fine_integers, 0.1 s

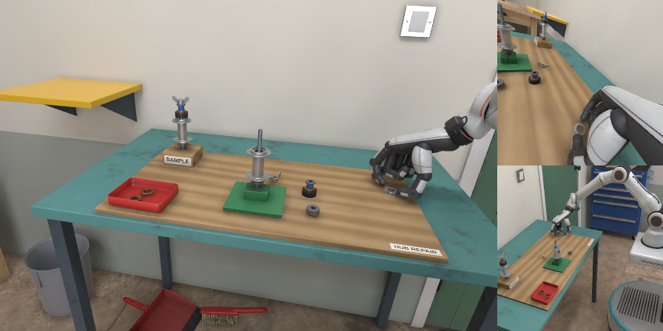R 712 73 16, -16 20 -97, 75 66 1, 19, tips 24 38 154, 24 96 156, 9 62 105, -15 57 94, -30 55 84. Base. Camera -74 291 401, 90 17 -41, 20 -98 4
71168,7314,1553,-12024,-26467,-1652,1921,2401,3834,15446,2392,9601,15605,866,6169,10489,-1454,5724,9373,-3001,5535,8427,0,0,0

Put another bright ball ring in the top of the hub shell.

71175,7292,710,-12057,-26478,-1716,1785,2402,3965,15380,2434,9313,15495,879,6168,10457,-1442,5732,9228,-2968,5581,8323,10,6,1
